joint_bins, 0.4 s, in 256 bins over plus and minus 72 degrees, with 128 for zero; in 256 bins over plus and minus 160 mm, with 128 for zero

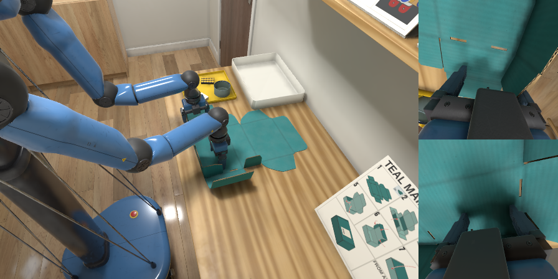R joints -25 25 61 0 -85 25, 530 -5 15, 0 0 -100, 0 -100 0, 93. L joints 0 8 87 0 -91 -90, 501 217 28, 7 0 -100, -100 0 -7, 94. Torso joints 749. Base. Camera 323 -628 867, 18 64 -75, 96 -28 -2

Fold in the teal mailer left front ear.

128 128 128 128 128 128 255 131 140 112 139 133 125 255 128 128 128 128
